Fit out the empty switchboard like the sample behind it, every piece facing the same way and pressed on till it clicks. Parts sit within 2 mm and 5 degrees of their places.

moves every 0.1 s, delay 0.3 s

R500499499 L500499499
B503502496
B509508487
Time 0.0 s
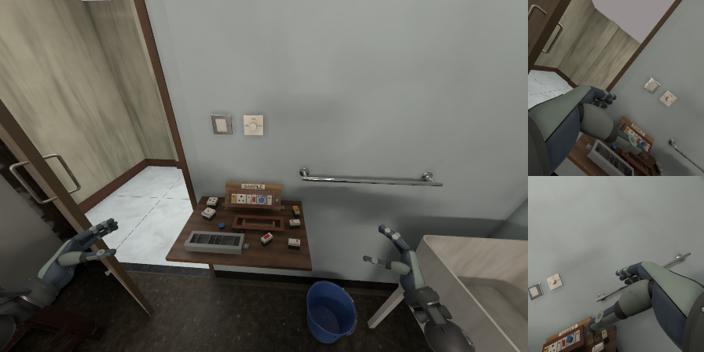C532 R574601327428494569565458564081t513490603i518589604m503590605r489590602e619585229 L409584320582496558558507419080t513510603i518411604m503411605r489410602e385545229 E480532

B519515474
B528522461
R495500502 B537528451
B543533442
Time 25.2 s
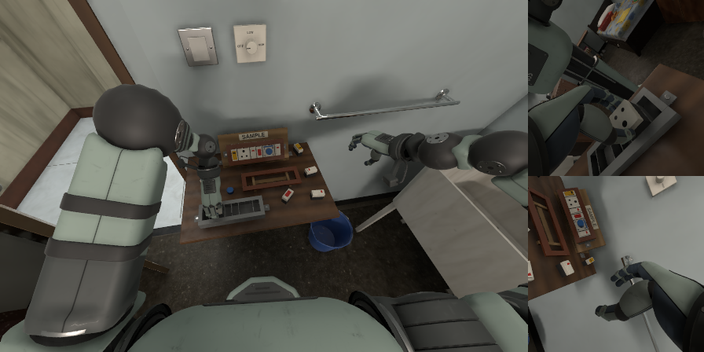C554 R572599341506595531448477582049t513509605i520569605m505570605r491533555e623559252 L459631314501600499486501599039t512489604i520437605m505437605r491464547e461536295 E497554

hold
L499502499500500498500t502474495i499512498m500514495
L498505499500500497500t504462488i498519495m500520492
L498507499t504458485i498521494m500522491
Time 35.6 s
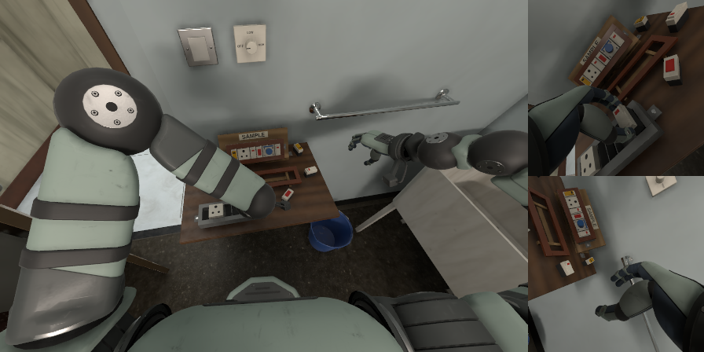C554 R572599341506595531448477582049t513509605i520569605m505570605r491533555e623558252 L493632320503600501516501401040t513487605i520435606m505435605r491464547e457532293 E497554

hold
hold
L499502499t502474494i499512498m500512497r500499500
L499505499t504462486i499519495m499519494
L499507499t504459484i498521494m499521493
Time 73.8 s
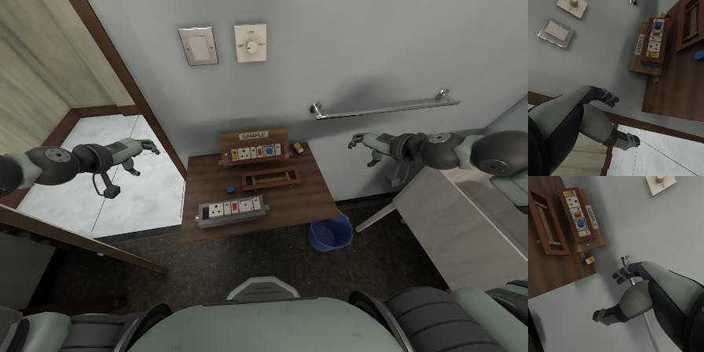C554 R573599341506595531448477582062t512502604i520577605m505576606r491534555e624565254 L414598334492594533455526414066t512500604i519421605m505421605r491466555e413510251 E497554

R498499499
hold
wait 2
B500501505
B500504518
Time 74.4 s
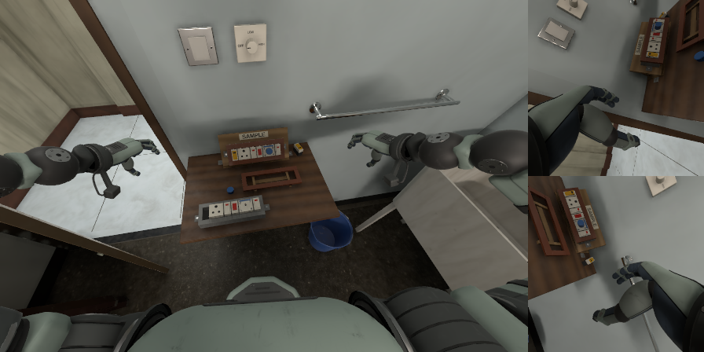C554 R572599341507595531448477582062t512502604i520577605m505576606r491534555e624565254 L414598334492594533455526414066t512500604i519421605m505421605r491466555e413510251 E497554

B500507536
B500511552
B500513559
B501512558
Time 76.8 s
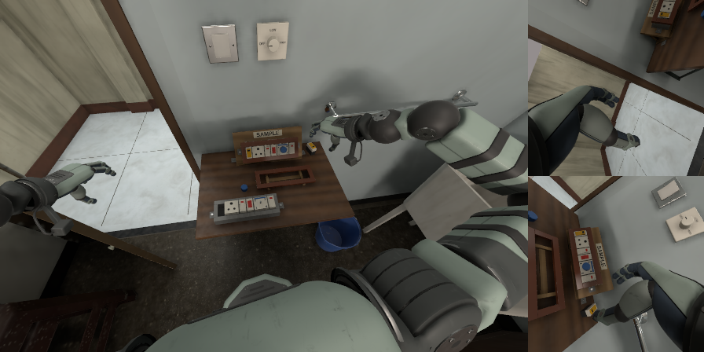C554 R542599356498595531429477566062t512502604i520577605m505576606r491534555e614564285 L390597309484594529478526406066t512500604i519421605m505421605r491466555e411509229 E482554

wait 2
R501501501500501500500
R503512512501505502500t500497500i500503500m500504499
R506525524501509505500t500496500i500504500m500505499
R509535533501512506500m500504500
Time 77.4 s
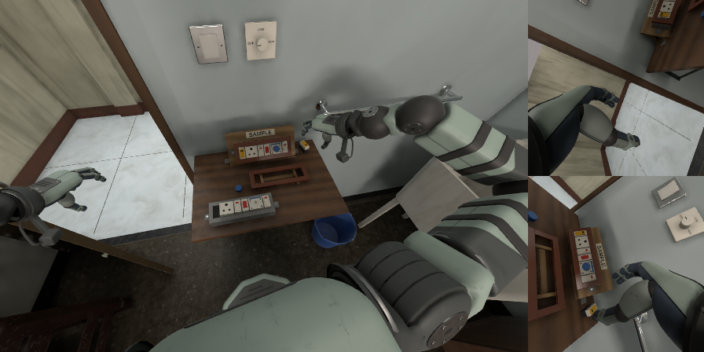C554 R540599357498595531428477565062t512502604i520577605m505576606r491534555e613564287 L389597308483594529480526405066t512500604i519421605m505421605r491466555e411509227 E481554

R511539539502514507500
R510540539502514507500
R509536535502513507500
R506525525502509505500
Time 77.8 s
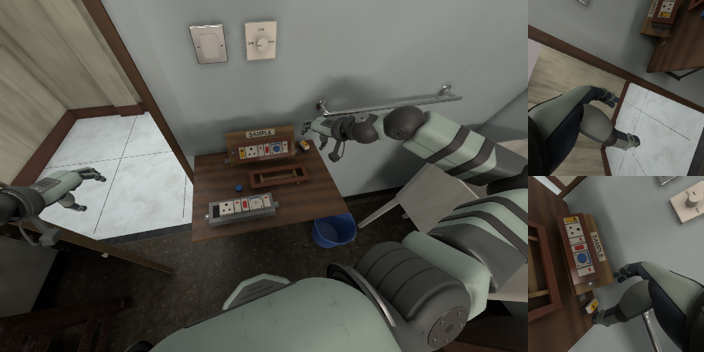C554 R542609367496595532437473573070t512498604i520580605m505581605r491534555e613566289 L389597308483594529480526405066t512500604i519421605m505421605r491466555e411510227 E481554

R504514514502506503500
R502506506501503502500
R500502502
R500501500
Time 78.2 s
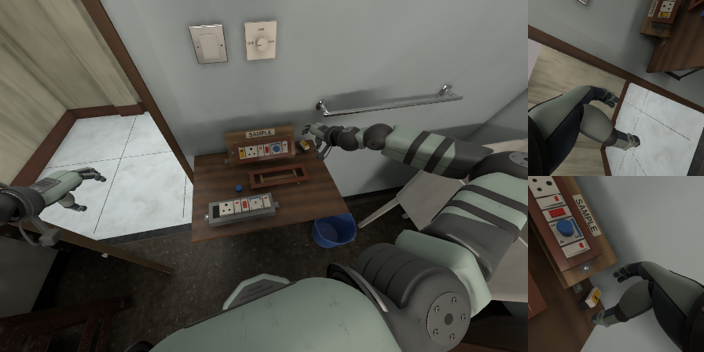C554 R546624382494593535454466582071t512498604i520581605m505581605r491534555e608565296 L389597307483594529480526405066t512500604i519421605m505421605r491466555e411509227 E481554

hold
hold
hold
R497507510500501501500t500504500i500495500m500497500
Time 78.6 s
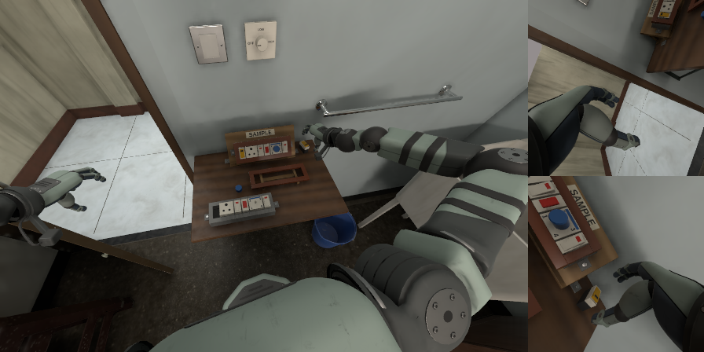C554 R547626384493593536457465583071t512498604i520581605m505581605r491534555e607565297 L389597307483594529480526405066t512500604i519421605m505421605r491466555e411509227 E481554

R494516521t500505500m500495500
R494520522493501499500t500505500
R496519517486501497500t500505501i500496501m500498500
R497514510482500496500t501515500i499492501m500493500r500500498
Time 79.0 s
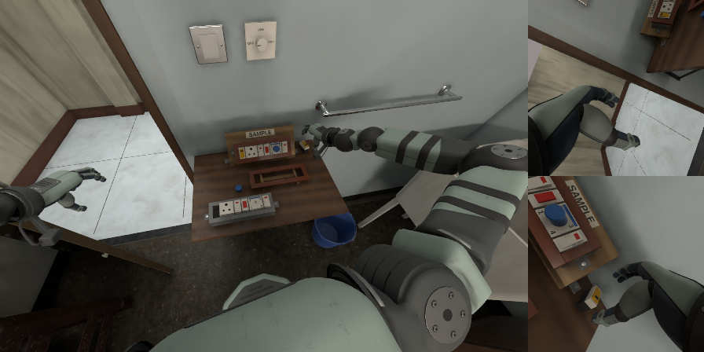C554 R546630389493593536458465584065t512501604i520577605m505579605r491534555e603564302 L389597308483594529480526405066t512500604i519421605m505421605r491466555e411509228 E481554

R499510503481500496500t500501500i499500500m500499500r500500501
R500506500484501497500i500502500r500500501
R500504499489501498500t500493500m500502500r500500501
R500502500494500499500
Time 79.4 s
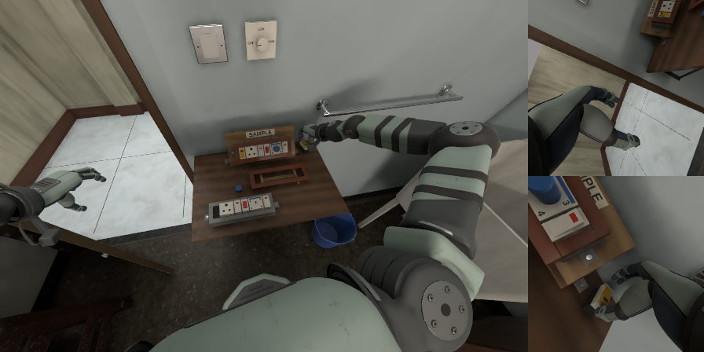C554 R545637393498599512458488590049t513511605i520571606m505573605r491534554e591560312 L389597307483594529480526405066t512500604i519421605m505421605r491466555e411509227 E481554

R500500500497500499500t500498500
R500500499
hold
hold
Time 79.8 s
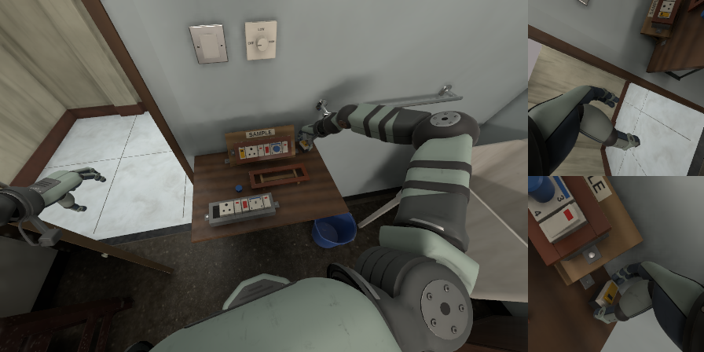C554 R545639393500600500458500591059t513504605i520575606m505575605r491534556e586559315 L389597307483594529480526405066t512500604i519421605m505421605r491466555e411509227 E481554

hold
Rt500502500i500498500m500497500
Rt500503500i500497500m500495500
Ri500497500m500495500
Rt500503500i500496500m500495500
Rt500503500m500495500
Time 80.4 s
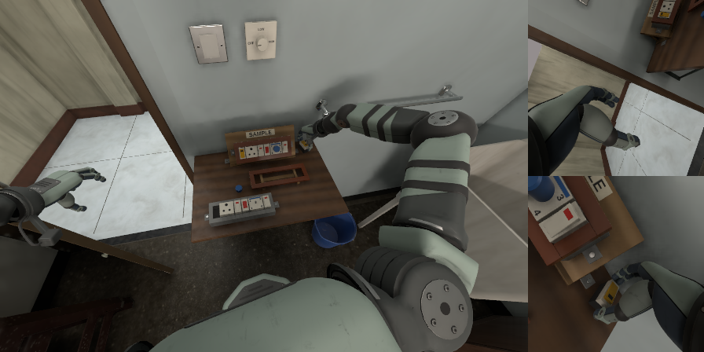C554 R545639393500600500458500591057t513504605i520574606m505574605r491534556e585559315 L389597307483594529480526405066t512500604i519421605m505421605r491466555e411509227 E481554

Rt500503500i500496500m500495500
Rt500503500i500496500m500495500
Rt500503500i500496500m500495500
Rt500504500i500495500m500495500
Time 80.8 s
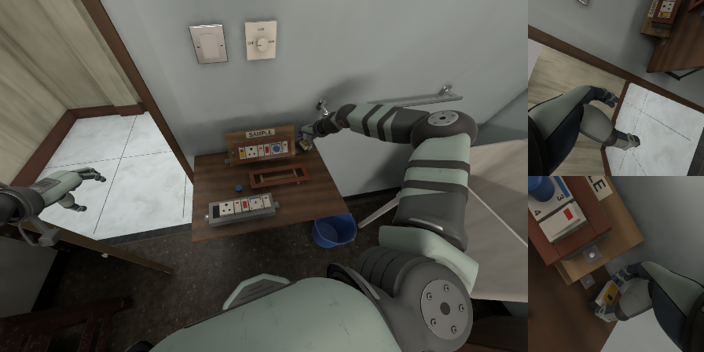C554 R545639393500600500458500591048t513508605i520570606m505567606r491534556e585559315 L389597307483594529480526405066t512500604i519421605m505421605r491466555e411509227 E481554

Rt500499500i500495500m500500499
Ri500494500
Rt500504499i500498499m500497499
Rt501514499i499496499m500493499r500500498
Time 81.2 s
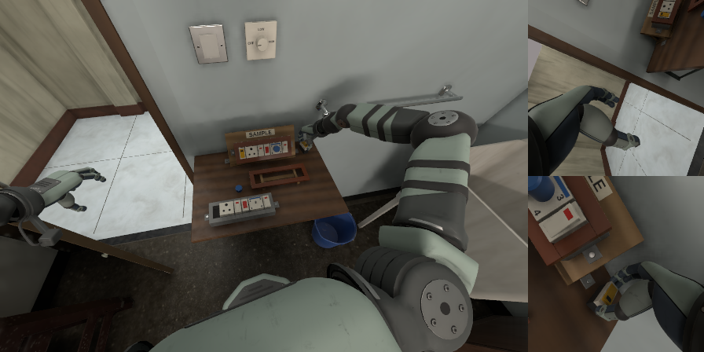C554 R545639393500600500458500591043t513509605i520565606m505564606r491534556e585559315 L389597307483594529480526405066t512500604i519421605m505421605r491466555e411509227 E481554

Rt501522497i499493498m500490498
Rt501522496i499491498m500490497r500500497
Rt501522496i499489498m500488497
Rt501521496r500500498
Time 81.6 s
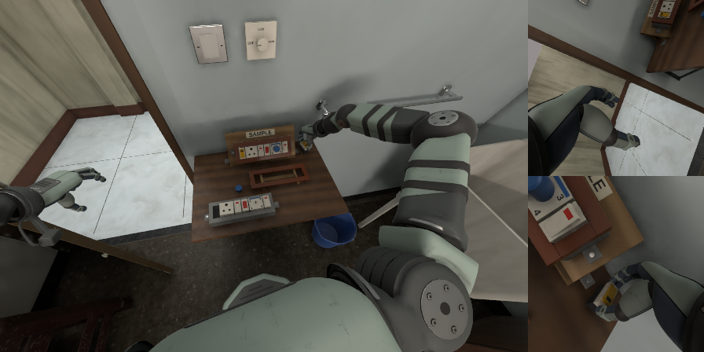C554 R545639393500600500458500591041t513509605i520563605m505563605r491534555e585559315 L389597307483594529480526405066t512500604i519421605m505421605r491466555e411509227 E481554

Rr500500498
Rr500500498
R501491492501500501500
R504477481503500502500i499490498r500500498e523494483
R506464470510498504500e542498467
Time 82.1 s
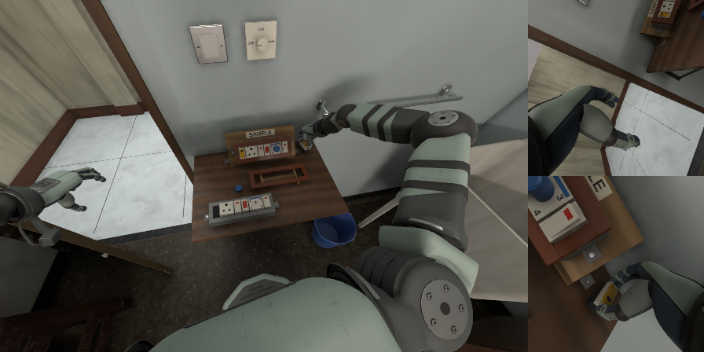C554 R545639393500600500458500591040t513510604i520563605m506562605r491534551e585559315 L389597307483594529480526405066t512500604i519421605m505421605r491466555e411509227 E481554

R506458462520496507500
R496464459522489507500r500501498
R481479463515479502500
R469492470509472495500
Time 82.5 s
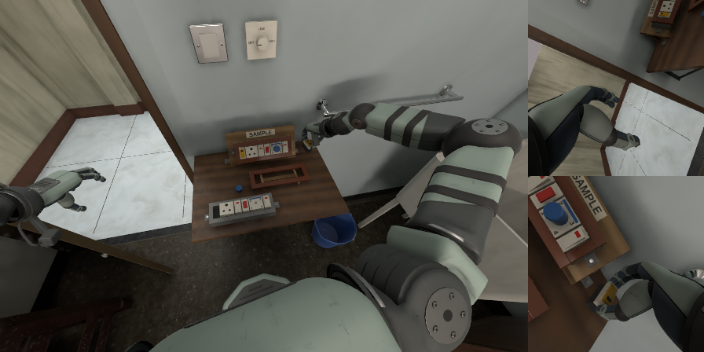C555 R547628384496599511457488589040t513510604i520563605m506562605r491534549e596557307 L390597307483594529480526405066t512500604i519421605m505421605r491466555e412509226 E481554

R464498474506469492500
R464500473504468491500r500501499
R465499472503468491500
R467498472503469491500
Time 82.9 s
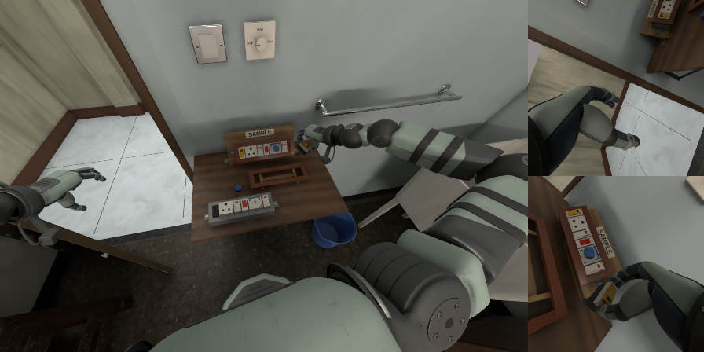C554 R537620371488595529431471566040t513510604i520562605m506562605r491535547e609564294 L389597308483594529480526405066t512500604i519421605m505421605r491466555e411509228 E481554

R466499472504469491500
R465500473504469491500
R465500473504469491500e473482521
R466499473504469491500e469482521
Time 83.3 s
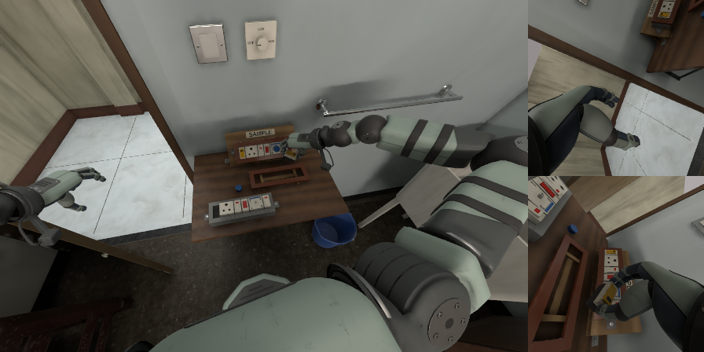C554 R520620358487595529403482518040t513510604i520562605m506562605r491536547e603556300 L389597307483594529480526405066t512500604i519421605m505421605r491466555e411509227 E481554

R466499473504469491500e464480521
R466499473504469491500e459479520
R466499473504469491500e455480518
R466499473504469491500e452481515
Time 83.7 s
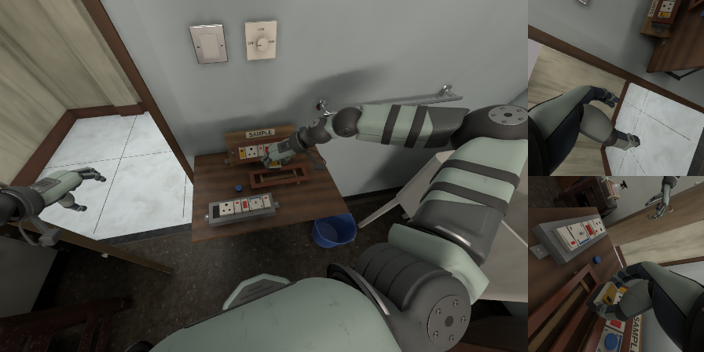C554 R507620348487595528403494477040t513510604i520562605m506562605r491536547e594550306 L389597307483594529480526405066t512500604i519421605m505421605r491466555e411509227 E481554

R466499473504469491500
R466499473504469491500
R466499473504469492500
R466500473504469492500
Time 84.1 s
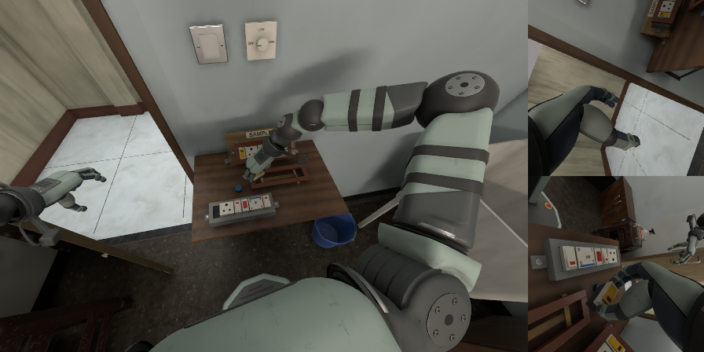C554 R492620336487595528425509435040t513510604i520563605m506562605r491536547e575541314 L389598307483594529480526405066t512500604i519421605m505421605r491466555e411509227 E481554

R466500474504469491500
R469499476499471491500
R472499479490474489500
R475500483484476489500t502521497m499488496
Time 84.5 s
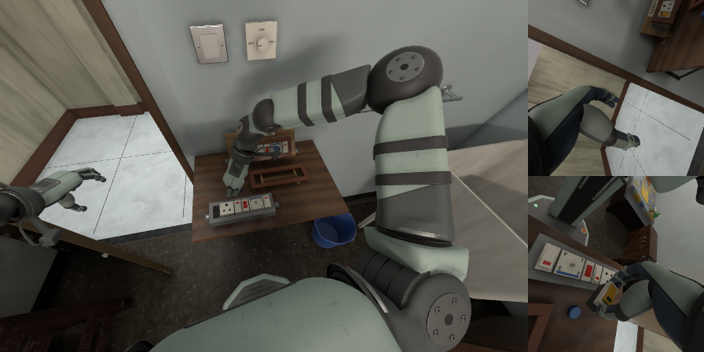C554 R477620325486595527465521409040t513510604i520563605m506562605r491536547e550534315 L389598307483594529480526405066t512500604i519421605m505421605r491466555e412509227 E481554

R477501485483478490500
R482503487487482493500
R489506490493488497500
R496508494498493499500
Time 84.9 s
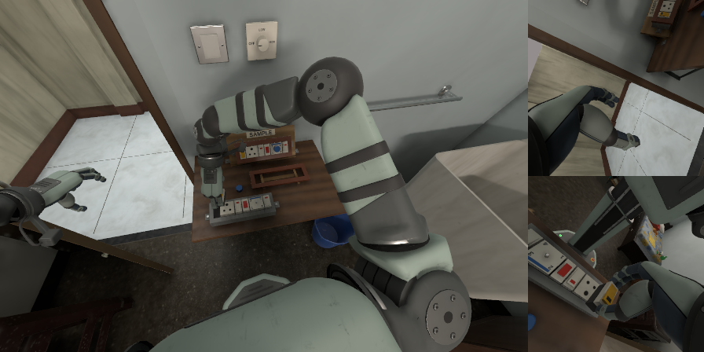C554 R463620315496600504510504401040t513510605i520562605m505562605r491536547e518538310 L390598307483594529480526405066t512500604i519421605m505421605r491466555e412509227 E481554

R500507498
R501505499
R501503500t500522496i500491498
hold
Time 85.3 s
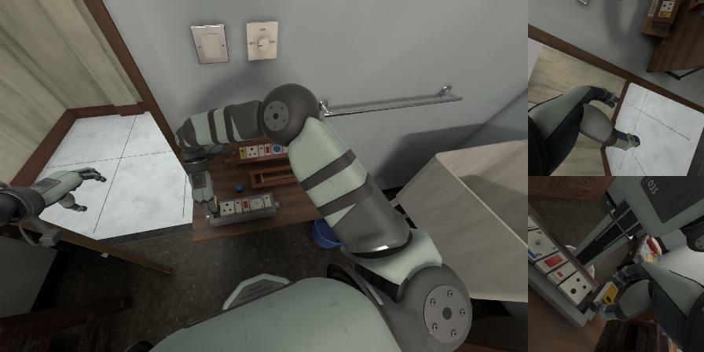C554 R460623312499600497523498403040t514510605i520562605m505562605r491536547e510543308 L390598307483594529480526405066t512500604i519421605m505421605r491466555e412509227 E481554

R502501499
hold
R502500499
hold
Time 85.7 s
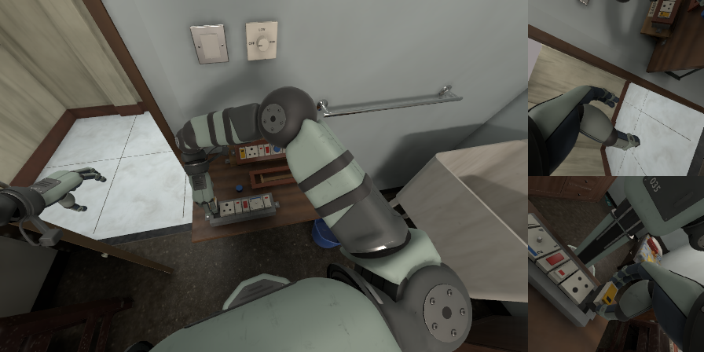C554 R460625312499600498522498403040t513510605i520562605m505562605r491536547e509544308 L390598307483594529480526405066t512500604i519421605m505421605r491466555e412509227 E481554

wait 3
R502500500
hold
hold
R502499499
hold
hold
R501501499501500501500
R500503500501501502500
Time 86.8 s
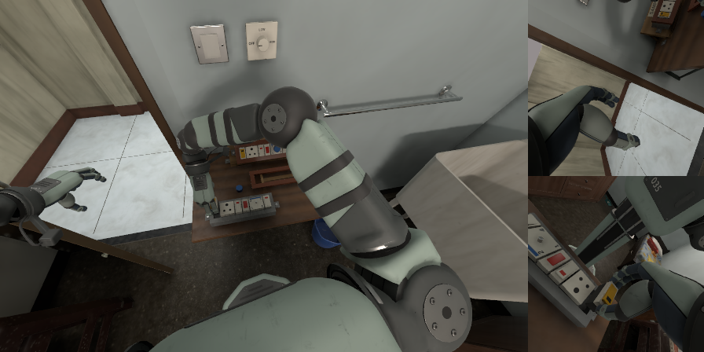C554 R460625313499600498522498403040t513510605i521562605m505562605r491536547e509544308 L390598307483594529480526405066t512500604i519421605m505421605r491466555e412509227 E481554

R501506500
R501510499500500501500
R501512499
R501511499
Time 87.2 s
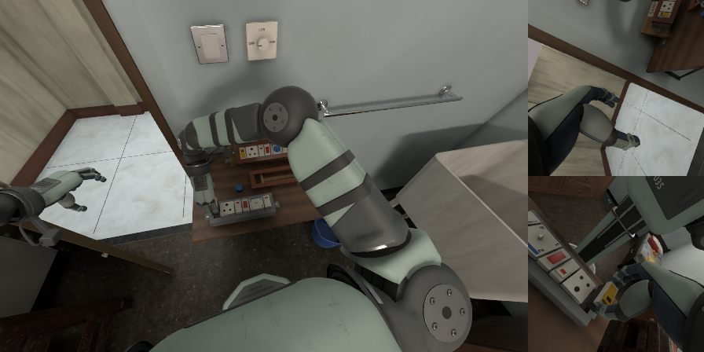C554 R460627313497600498521499402040t513510605i521562605m505562605r491536547e510544309 L390598307483594529480526405066t512500604i519421605m505421605r491466555e412509227 E481554

R502508499
R502505499
hold
hold
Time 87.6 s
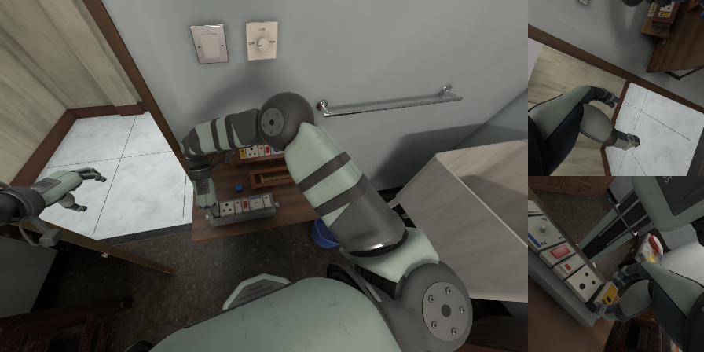C554 R460631313497600498522499402040t513510605i521562605m505562605r491536547e509547309 L390598307483594529480526405066t512500604i519421605m505421605r491466555e412509227 E481554

hold
R501502499t502533492i498486497m500483493r500500501
R501505499t504542485i497481495m499478490
R502506499499499500500t504543485i498480495
R502507499t504544484i498480495m499477490
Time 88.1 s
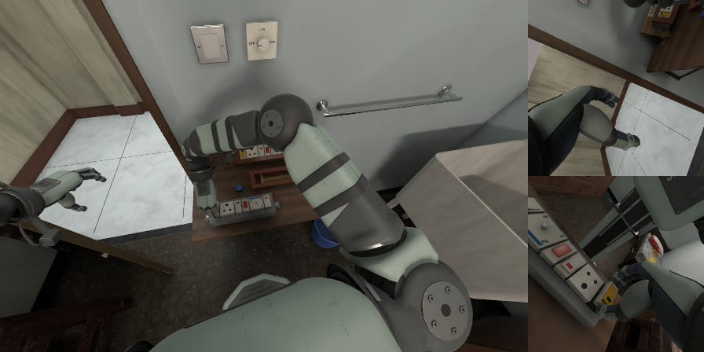C554 R460633313497600499522499402039t513510605i520562605m505562605r491536547e509548310 L390598307483594529480526405066t512500604i519421605m505421605r491466555e412509227 E481554

R501509499500500500500i498479494r500500499
R501510499
R501509499
R501511499
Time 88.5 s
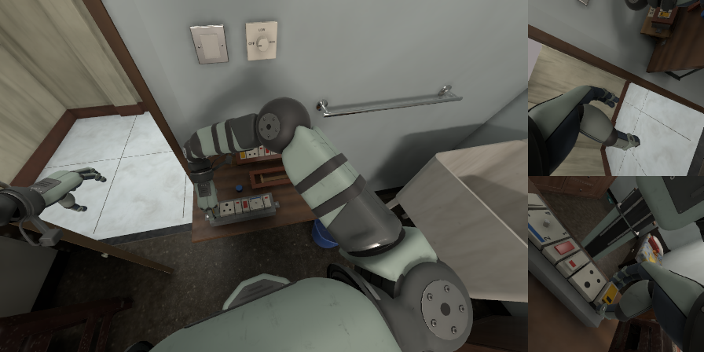C554 R460635313497600498522499403039t513510605i520562605m504561604r491536547e508549310 L390598307483594529480526405066t512500604i519421605m505421605r491466555e412509227 E481554

R501512499
R502512499t504543484i499478493m500479492
R502508499
R502508499
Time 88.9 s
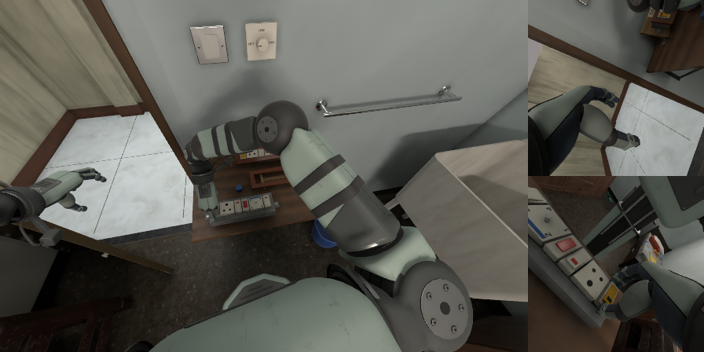C554 R459637313497600498522499402038t513510605i519562605m504561604r491536547e507551311 L389598308483594529480526406066t512500604i519421605m505421605r491466555e412510228 E481554

R502508500
hold
hold
R502503501t501524496i498489498m500489497
R501499501500500500500t500499500i500499500m500499500
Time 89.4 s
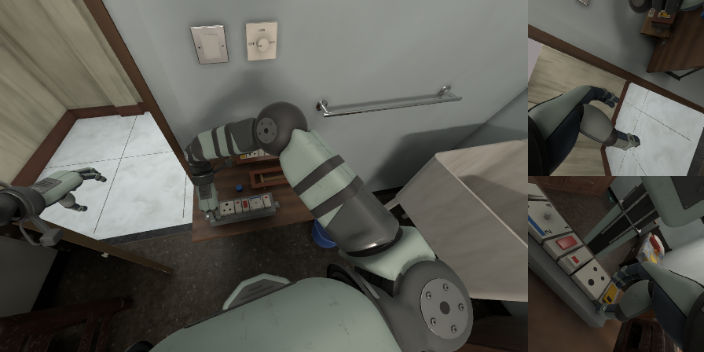C554 R459638313496600499522499402038t514510604i521561605m505561604r491536547e507551311 L390598308483594529480526406066t512500604i519421605m505421605r491466555e412510228 E481554

R501498501i500501500m500500499
R502496501500501501500t500499500m500500499
R504486503501506501500
R507478505502513502500t500499500i500499500m500499500
R511483510503522503500t500496499i500503499m500504500
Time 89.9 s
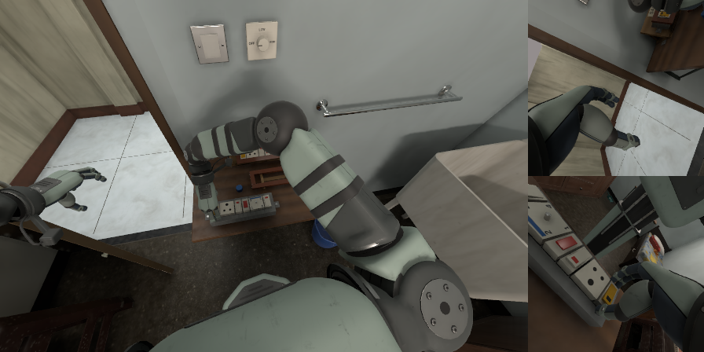C554 R460637313497600498522499402042t514509605i521564606m506563605r491536547e507550310 L390598308483594529480526405066t512500604i519421605m505421605r491466555e412509228 E481554

R514493513503528504500i500508500m500508501r500499504
R515499516502531505500t499497500i499508500m500508501
R514500516502532506500t499500500r500499504
R514501516502532506500r500499505
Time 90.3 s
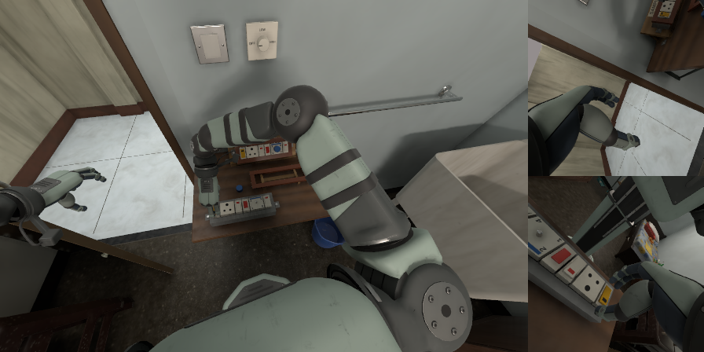C554 R463631316494600503497503400046t514506604i521565605m506565605r491536547e522545316 L390598307483594529480526405066t512500604i519421605m505421605r491466555e412509227 E481554

R514500516502531506500m500501500e548511511
R514500516502531507500r500500504e547511507
R514501516501531508500t500501501r500500502e545512504
R514500516501531509500
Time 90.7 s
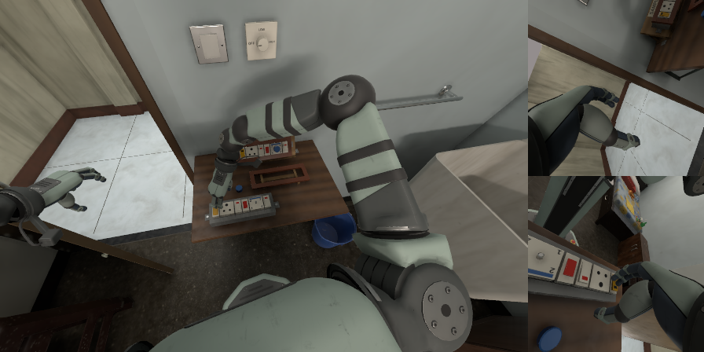C554 R468631324488599511451504413053t513506604i520572605m506571606r492534553e544547322 L390598307483594529480526405066t512500604i519421605m505421605r491466555e412509227 E481554

R513500516501530510500
R512501515500528510500
R512501514499526509500
R509500510500519507500
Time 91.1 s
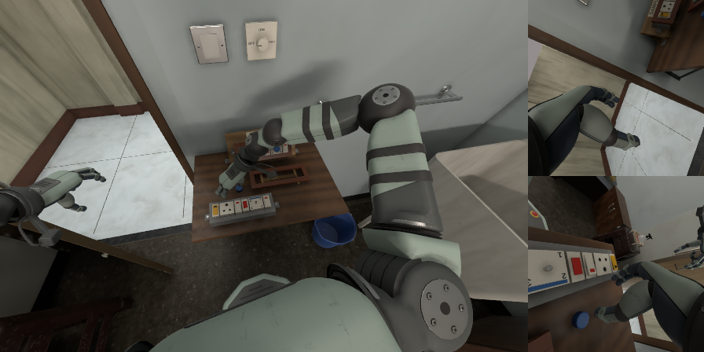C554 R473631330484597518420498441053t513506605i520572605m506572606r492534555e558551323 L389598307483594529480526405066t512500604i519421605m505421605r491466555e412509227 E481554

R505500505500511504500
R502500502500505502500
R501500501500502501500
hold
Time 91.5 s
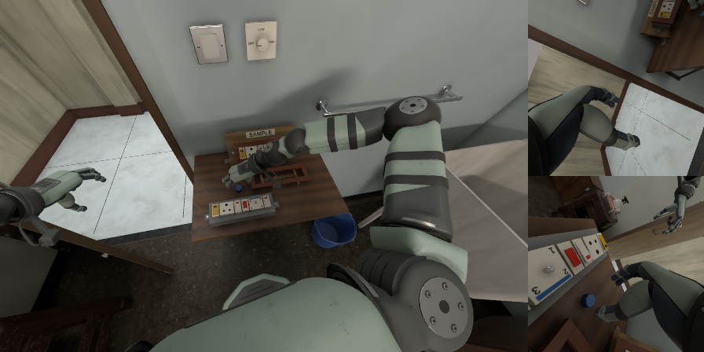C554 R477632337480595525404486476053t513507605i520572605m506572606r492534555e572556321 L389598307483594529480526405066t512500604i519421605m505421605r491466555e411509227 E481554

hold
hold
R498505502494500495500t500501500i500497500m500496500
R495511504488500489500t500503500i500495500m500495500
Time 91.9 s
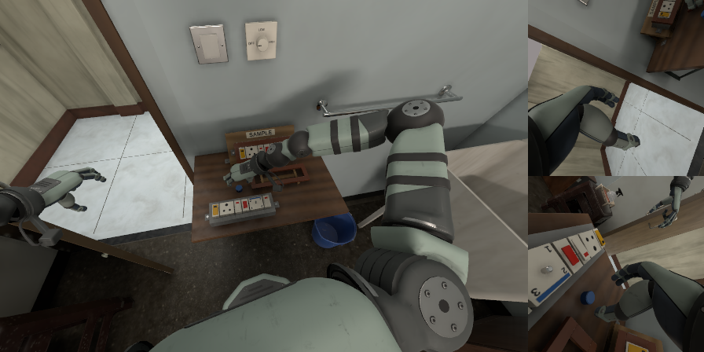C554 R478632337479594525403484479053t513507605i520572605m506572606r492534555e573556321 L389598307483594529480526405066t512500604i519421605m505421605r491466555e412509227 E481554

R493516506484500486500i500495500m500495500
R493518506484500487500t500503500i500495500m500495500
R496519504489500491500t499503500i500495500m500494500
R500518501496500496500t499503500i500495500m500494500e488512504
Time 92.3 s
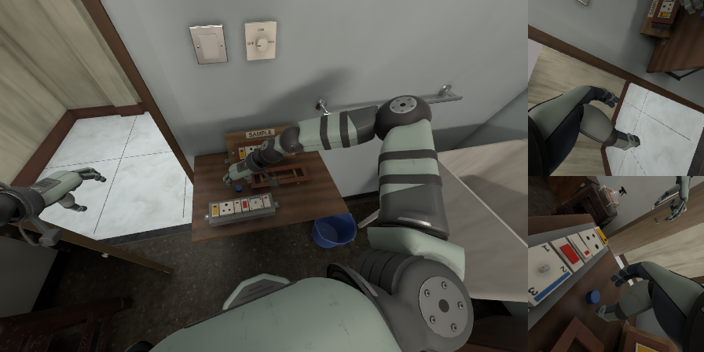C554 R476635339489598514402492480048t513508605i520568605m506568606r492534555e567555323 L389598307483594529480526405066t512500604i519421605m505421605r491466555e411509227 E481554

R502512499t500503500i500495500m500494500e495512503
R501505499t500504500i500495500m500494500
R501502499t500505500i500495500m500494500
Rt500505500i500495500m500494500
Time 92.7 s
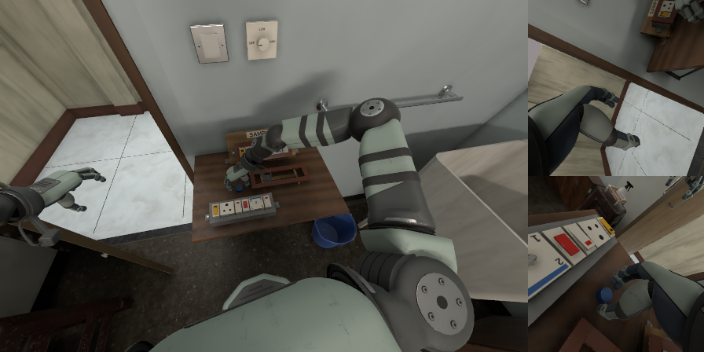C554 R476643340501600500402501481038t512511605i520563605m506561606r492534555e556558325 L390597307483594529480526405066t512500604i519421605m505421605r491466555e412509227 E481554

Rt500506500i500495500m500494500
Rt500506500i500495500m500494500
Rt500506500i500495500m500494500
Rt500502499i500495500m500499499
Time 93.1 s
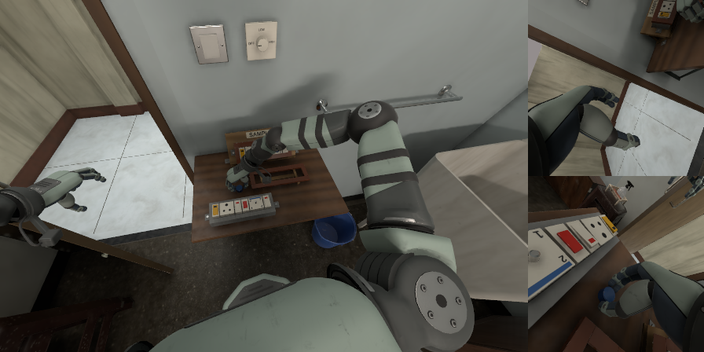C554 R476645340501600500402501481026t513516605i520556605m506554606r492534555e556560325 L390598307483594529480526405066t512500604i519421605m505421605r491466555e412509227 E481554

Rt500501499
Rt500512497i499497498m499494497
Rt501520495i499495497m499490496r500500497
Ri499494498
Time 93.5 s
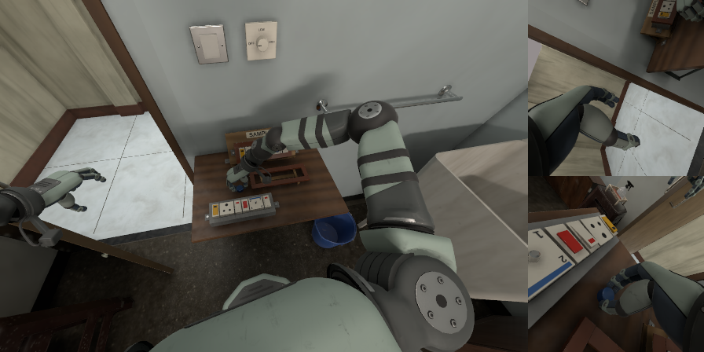C554 R476645340500600501402501481022t513517605i520552606m506552606r492534555e556560325 L389598307483594529480526405066t512500604i519421605m505421605r491466555e412509227 E481554

hold
Rt501517496i499493498r500500498
Rr500500498
Ri499492497r500500498
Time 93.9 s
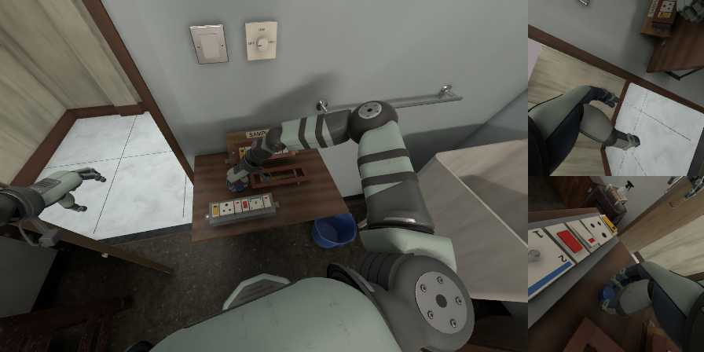C554 R476645340500600501402501481019t513520604i520552605m505551606r492534553e556560325 L389598307483594529480526405066t512500604i519421605m505421605r491466555e412509227 E481554

hold
Rt501518495m500490496r500500498
R501496499t501519495
R501481499501500501500r500501498
